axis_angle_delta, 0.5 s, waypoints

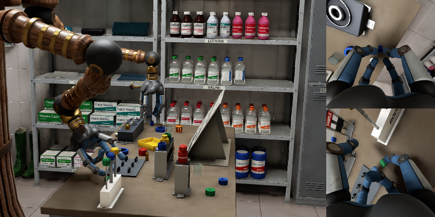R 458 -117 45, 61 -27 -74, -68 29 -67, 45, tips 0 -91 179, 25 0 179, 0 -26 113, -25 0 179. L 485 716 69, 0 0 -100, -92 39 0, 28, tips 0 24 179, 24 0 179, 0 -24 179, -24 0 179. Base. Camera 872 -1638 601, -14 97 -21, 99 14 1

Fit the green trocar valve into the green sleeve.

right position: 0.0 0.2 -2.6; rotation: 0.13 -0.06 -0.99 1.4; gripper: 4.4; thumb: 0.0 0.0 0.0; index: 0.0 0.0 0.0; middle: 0.0 0.0 0.0; ring: 0.0 0.0 0.0
left position: 0.0 0.0 0.0; rotation: -0.14 -0.16 -0.98 0.7; gripper: 2.8; thumb: 0.0 0.0 0.0; index: 0.0 0.0 0.0; middle: 0.0 0.1 -0.1; ring: 0.0 0.0 0.0
base: 0.0 -0.1 0.0
